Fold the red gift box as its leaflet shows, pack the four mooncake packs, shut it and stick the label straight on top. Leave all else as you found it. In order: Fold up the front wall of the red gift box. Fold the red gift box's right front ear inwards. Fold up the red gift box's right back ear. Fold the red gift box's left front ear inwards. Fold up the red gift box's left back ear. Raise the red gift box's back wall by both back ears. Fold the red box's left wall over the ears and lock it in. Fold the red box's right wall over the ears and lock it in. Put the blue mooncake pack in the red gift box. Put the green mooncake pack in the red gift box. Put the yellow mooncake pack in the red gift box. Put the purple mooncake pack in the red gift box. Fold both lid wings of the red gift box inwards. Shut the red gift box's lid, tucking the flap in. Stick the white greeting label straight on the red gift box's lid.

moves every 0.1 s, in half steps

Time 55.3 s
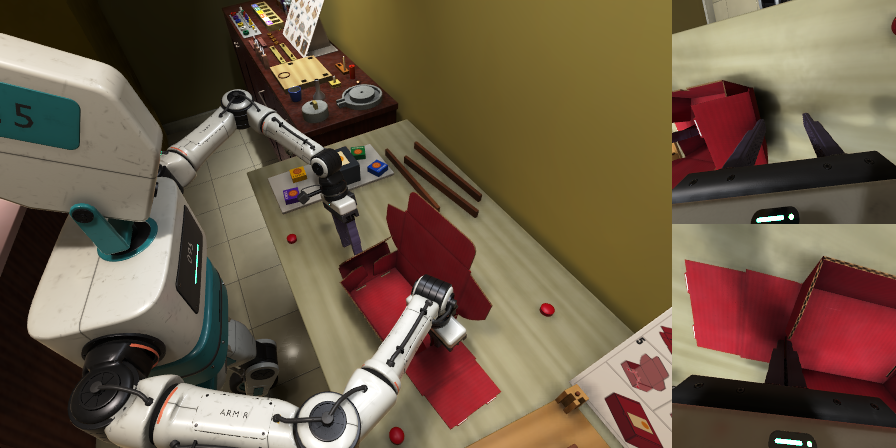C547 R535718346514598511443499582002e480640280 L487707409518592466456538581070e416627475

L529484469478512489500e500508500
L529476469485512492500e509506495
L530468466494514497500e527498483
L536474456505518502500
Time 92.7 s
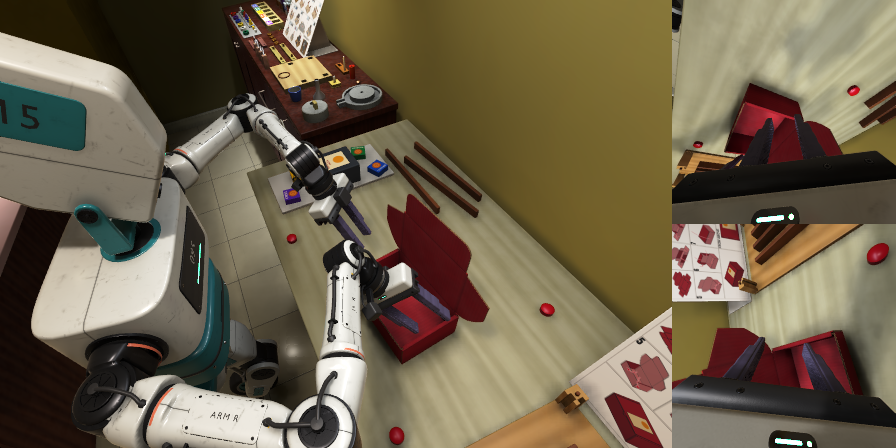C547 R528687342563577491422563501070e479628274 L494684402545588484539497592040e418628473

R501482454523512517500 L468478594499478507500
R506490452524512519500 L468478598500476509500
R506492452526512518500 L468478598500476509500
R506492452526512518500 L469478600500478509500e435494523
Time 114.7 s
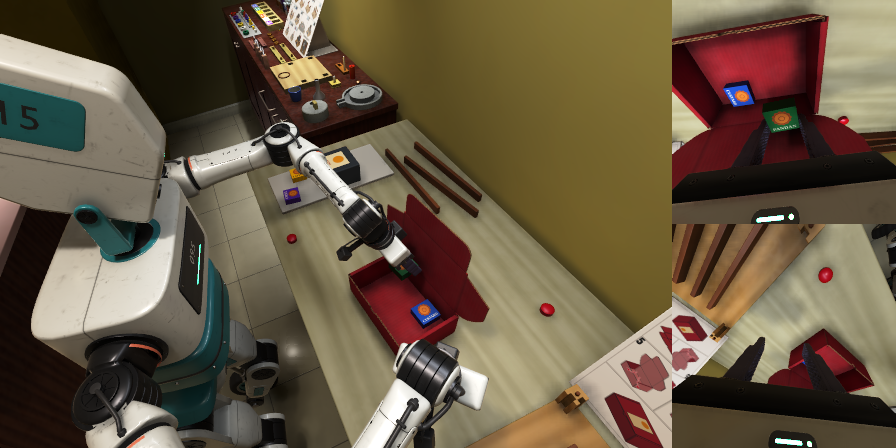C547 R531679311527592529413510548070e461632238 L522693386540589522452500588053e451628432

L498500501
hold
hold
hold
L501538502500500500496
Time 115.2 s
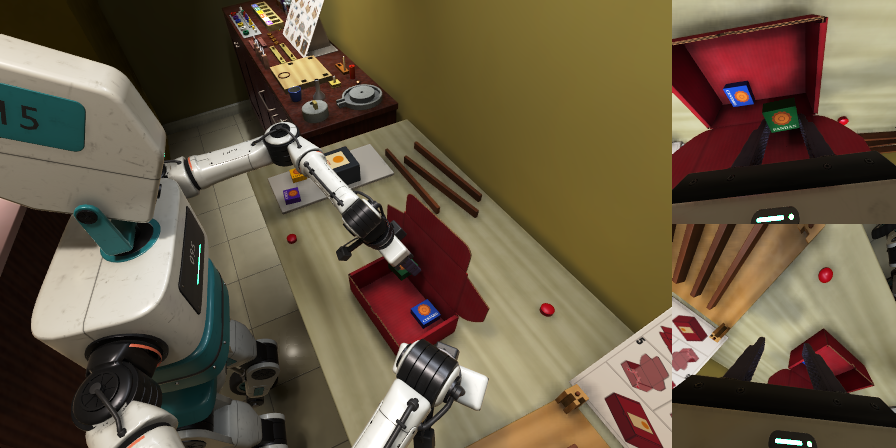C547 R531679311527592529413510548070e461632238 L522693386540589522452500588053e451628433

L501578502e502534499
Re500496500 L500596500e503542494
L501588497e503542489
L499568498
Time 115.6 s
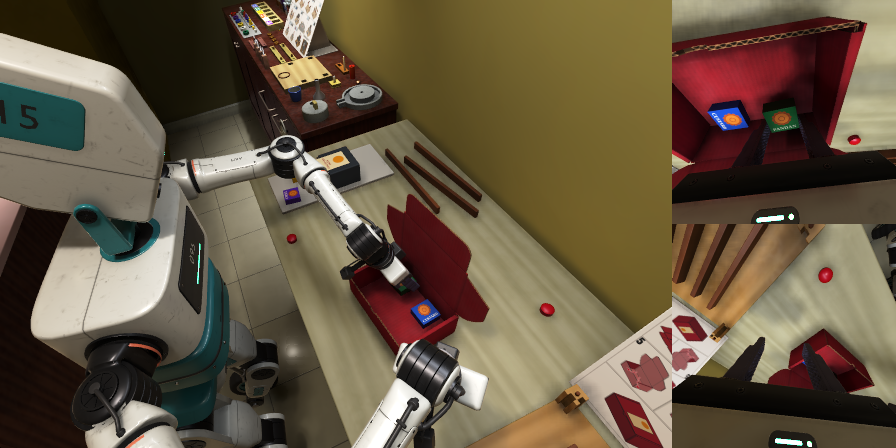C547 R531679311527592529413510548070e461631238 L522713386540589522451500587053e451637431

L499540498500500500511
L500518500
hold
hold
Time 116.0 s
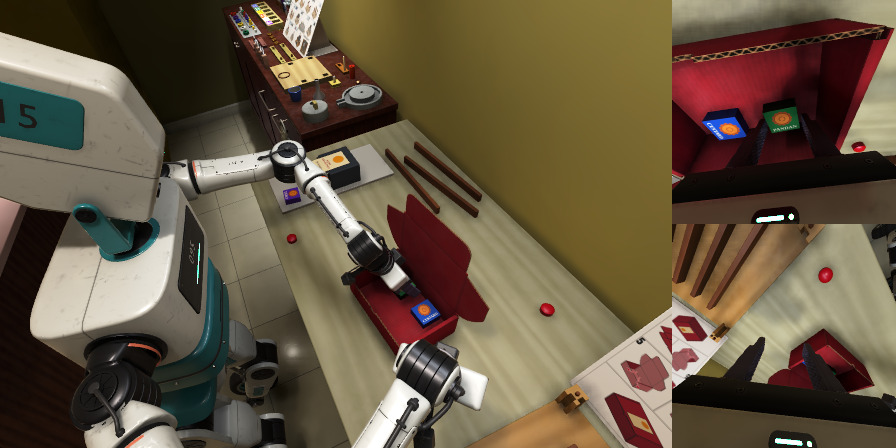C547 R531679311527592529413510548070e461631238 L522717386540589522451500587064e452640430

L500496500
L498480501
L498458501
L497428499
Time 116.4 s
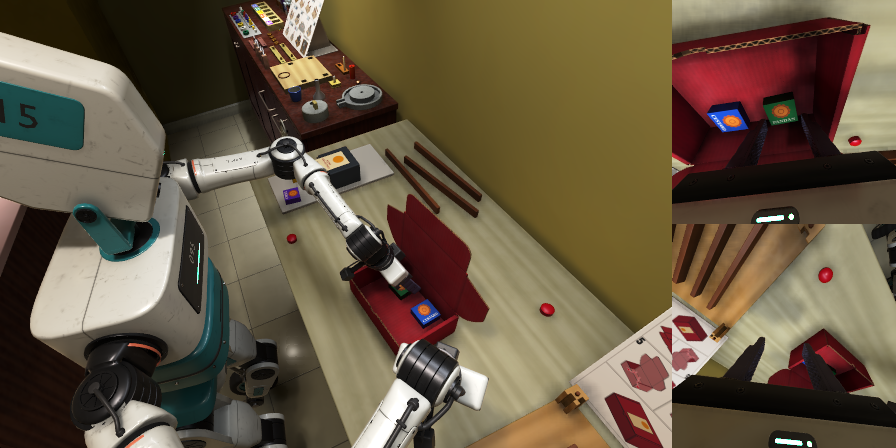C547 R531679311527592529413510548070e461631238 L522710386540589522451500587064e451638431

Re501500502 L496406500e497448511
L487402514500502500500e492444523
L476410531e481452542
L461438555500502500500e470468563
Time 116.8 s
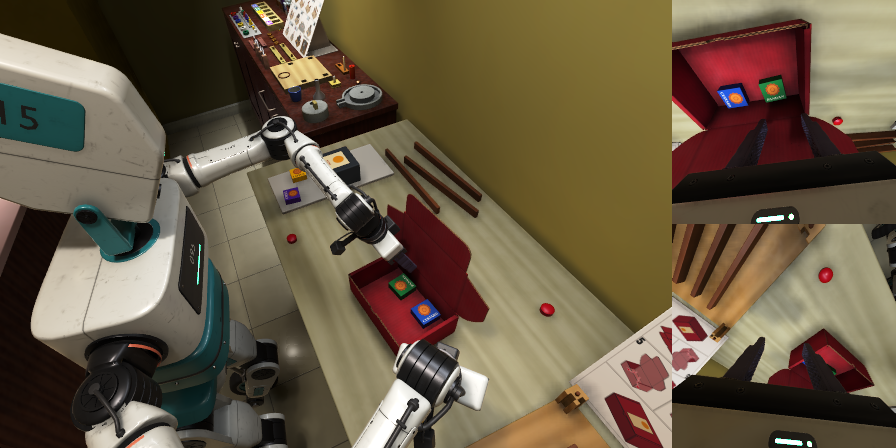C547 R531679311527592529413510548070e461631238 L519692389540589522452500588064e449627437

L450466572502504499500e457480582
L445488584e448490586
L442498587500504500500e440496586
L440504588
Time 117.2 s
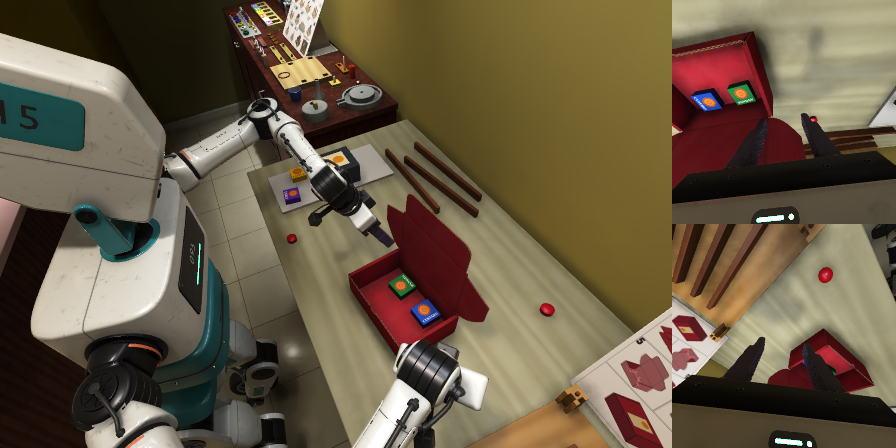C547 R531679311527592529413510548070e461631238 L507687407542588521455500589064e438624456

L440502588500502500500
L442502587503504501500
L442504587503504501500
L442504587500504500500e407506559
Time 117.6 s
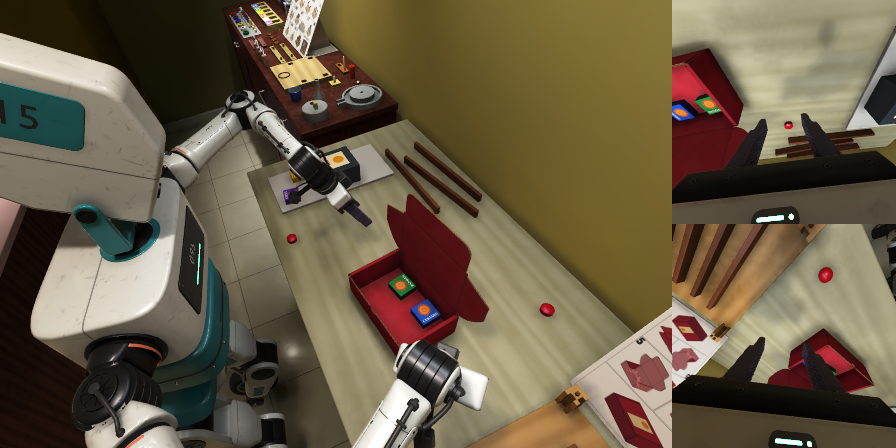C547 R531679311527592529413510548070e461631238 L493688428543588520458500591064e420626472

L442502587e398504554
L442500587500502500500
L442502587503504501500
L442502587503504501500
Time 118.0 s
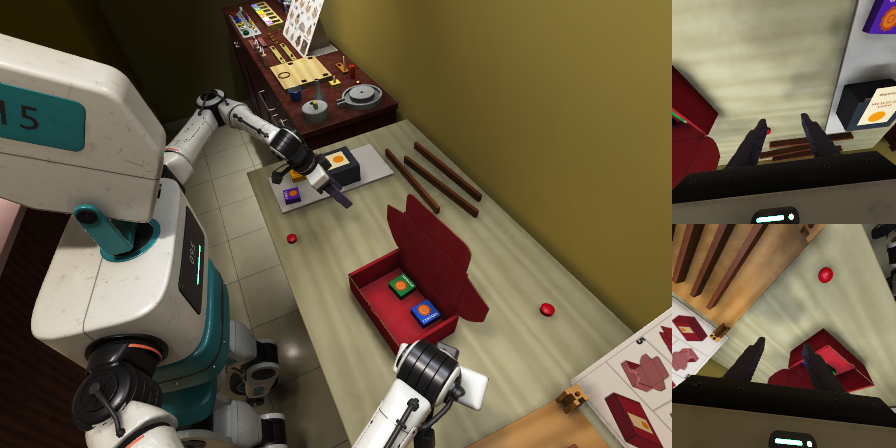C547 R531679311527592529413510548070e461631238 L480688447544588519461500592064e396628483

L442502587502504499505
L442502587
L442502587500502500500
L442502587500504500500
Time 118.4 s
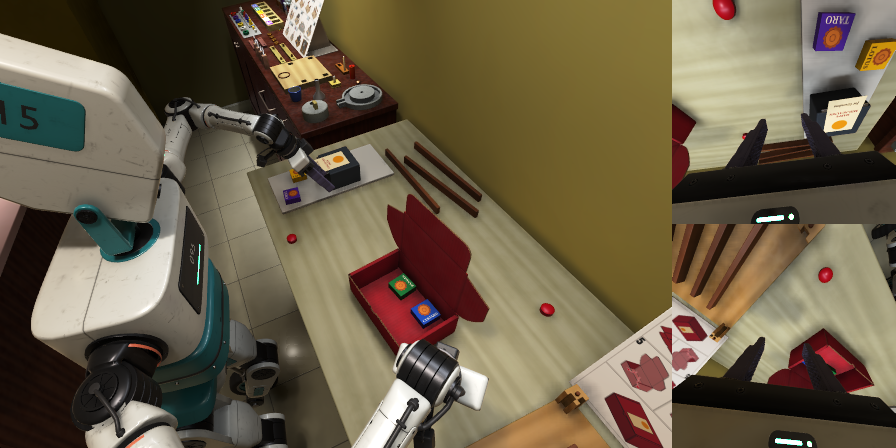C547 R531679311527592529413510548070e461631238 L467688466545587517463501593069e371633485

L442502587502504499500
L442502587502504499500
L442502587e422516473
L442502587500504500500e429520472
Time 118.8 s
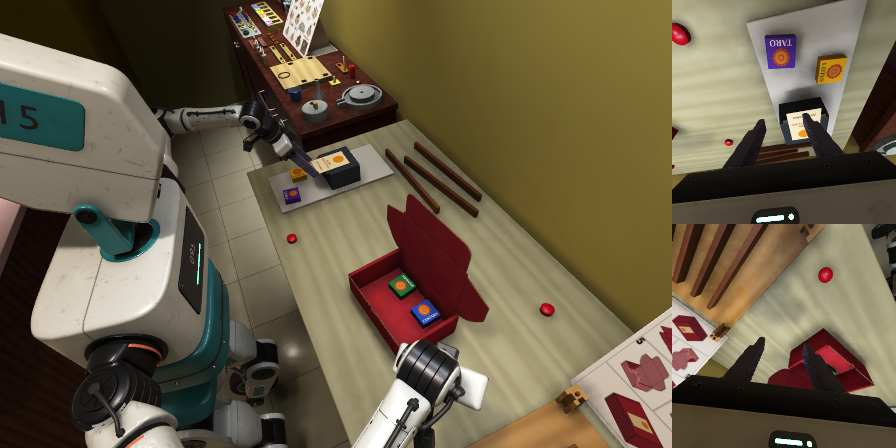C547 R531679311527592529413510548070e461631238 L454689486547587516466501594069e350636480

L444502586502504499500e438518472
L444510586503504501500e453514475
L448520582
L464550564500502500500
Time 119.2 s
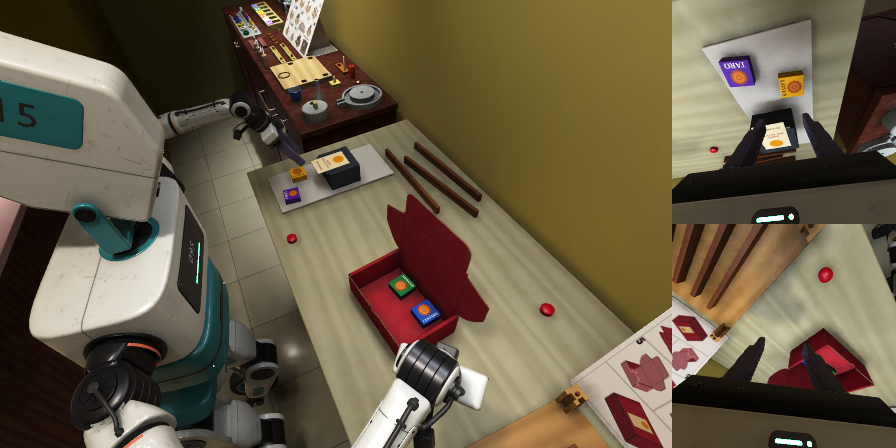C547 R531679311527592529413510548070e461631238 L443692504548587515469500595069e339639475

L481572542502502499500
L492552520
hold
L500500500
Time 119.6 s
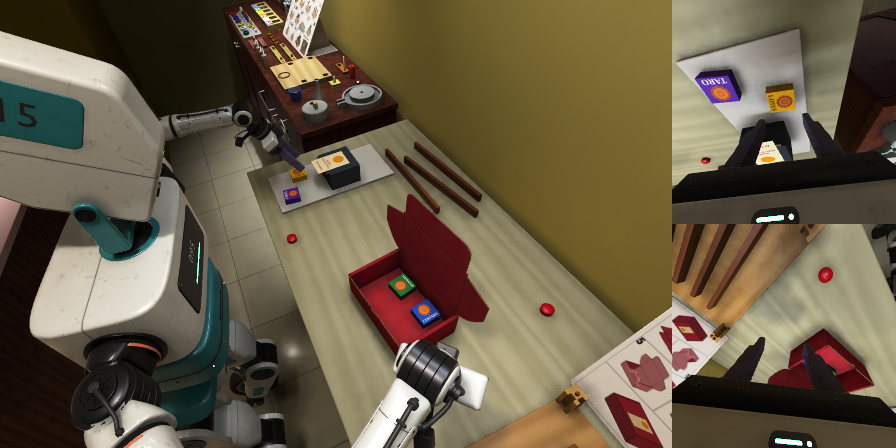C547 R531679311527592529413510548070e461631238 L441701507548586515470500595069e337639474

hold
L502506499
L503536501
L501564502500500500497
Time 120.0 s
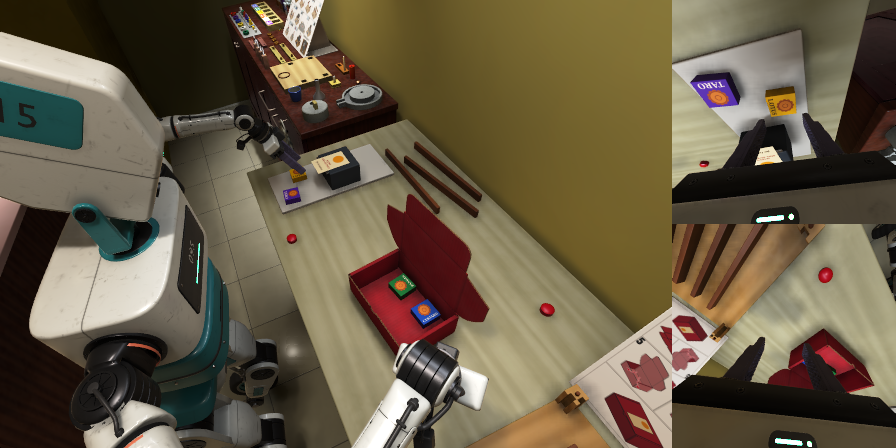C547 R531679311527592529413510548070e461631238 L442706508548586516470500595069e338638474

L501562502500500500496e510502506
L500540500e506504503
L500518500500498500497e503506501
L500504500e503502501
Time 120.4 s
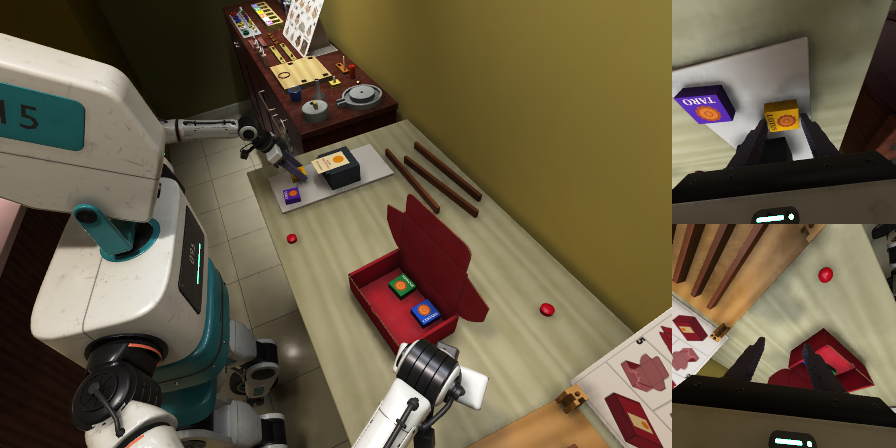C547 R531679311527592529413510548070e461631238 L442714508548586516469500595062e339639475

Le500500500
L500500500500502500497
hold
L500500500500500500497
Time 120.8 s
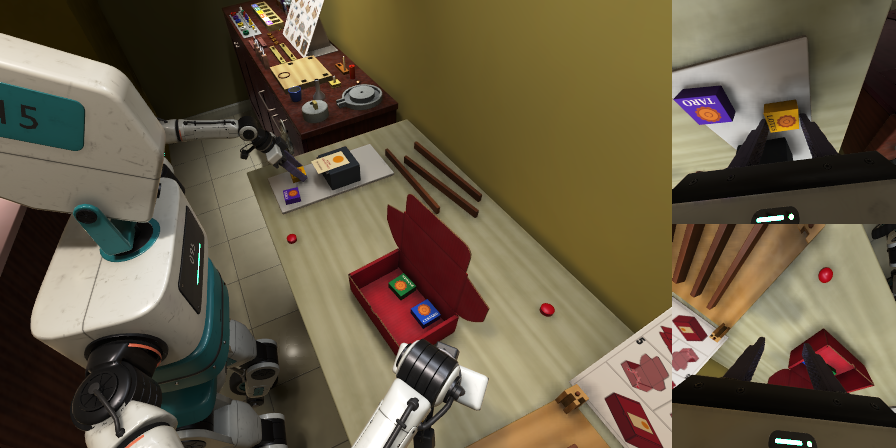C547 R531679311527592529413510548070e461631238 L442714508548586516470500595059e339639475

hold
L499500498500500500497
hold
L500498500500500500497
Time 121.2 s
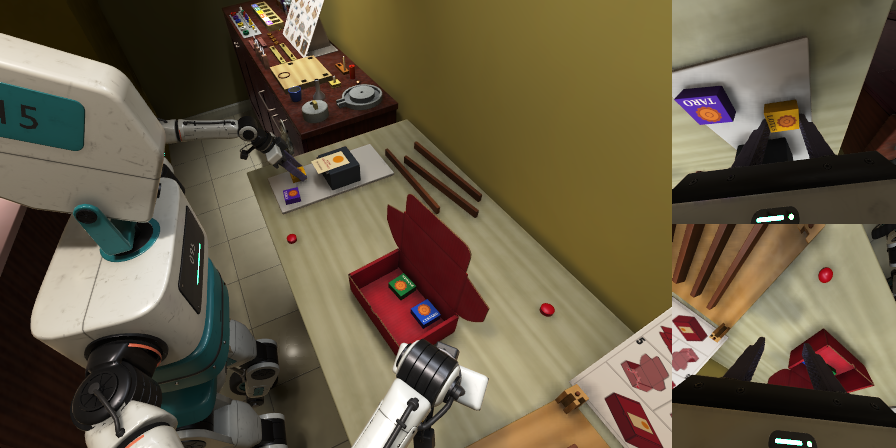C547 R531679311527592529413510548070e461631238 L442714508548586516469500595052e339639475

L500486500
L500466500
L499434498
L498408492
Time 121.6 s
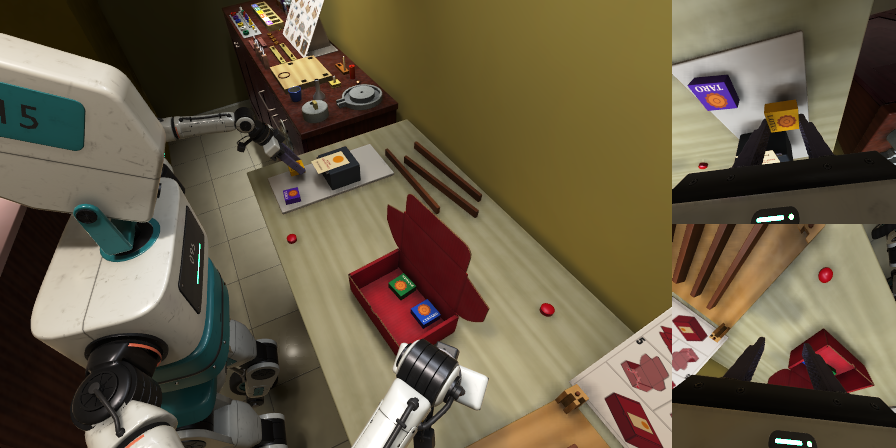C547 R531679311527592529413510548070e461631238 L441703507548586516469500595052e338639474

L509406470e499506498
L524422447498498501500
L538450426500496500500
L543478411500496500500
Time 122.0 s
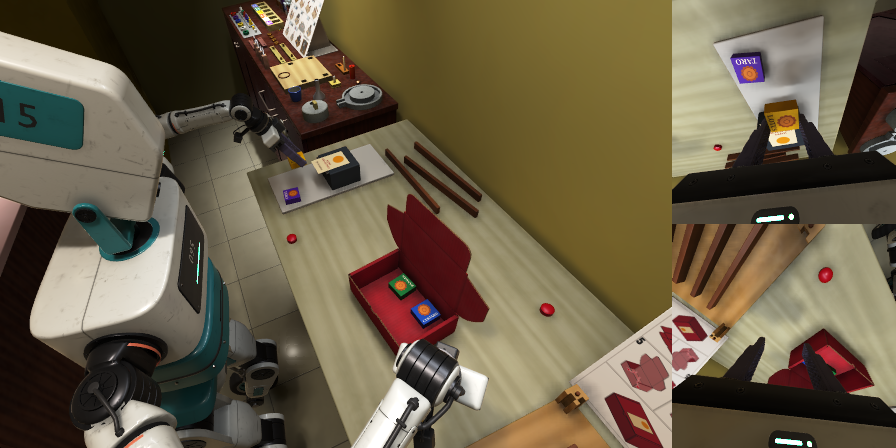C547 R531679311527592529413510548070e461631238 L446689497548586516468500595052e340638475

L549492404500496500500
L550496403
L550498403498498501500
L551498405498496501500
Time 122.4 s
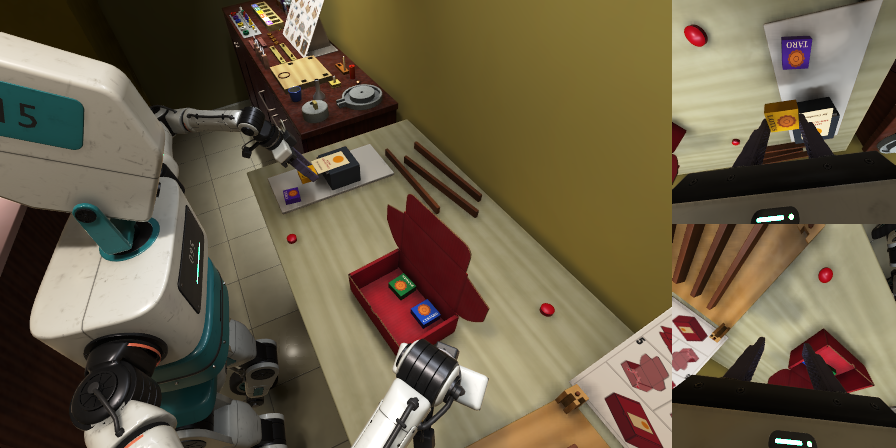C547 R531679311527592529413510548070e461631238 L457688476547587518465499594052e352635481

L551498405
L549498404499498498500
L549498404499496498500
L549498404
